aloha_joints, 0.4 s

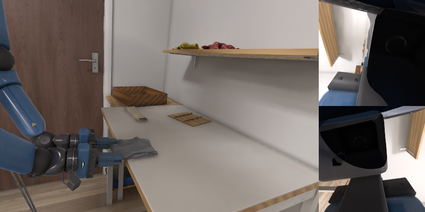R joints -48 -4 50 -117 -55 50, 442 -60 4, 99 0 -13, 13 0 99, 5. L joints -47 -3 49 -117 -55 50, 451 54 5, 99 0 -14, -14 0 -99, 7. Torso joints 734. Base. Camera 307 -596 336, 44 86 -25, 90 -43 8
[-0.825, -0.050, 0.851, -2.035, -0.953, 0.865, 0.07, -0.834, -0.075, 0.869, -2.037, -0.966, 0.873, 0.06, 0.734, 0.000, 0.000, 0.000]

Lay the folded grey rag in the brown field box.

[-0.809, -0.101, 0.990, -1.939, -0.867, 0.742, 0.08, -0.822, -0.132, 1.023, -1.922, -0.874, 0.729, 0.08, 0.734, 0.000, 0.000, 0.000]
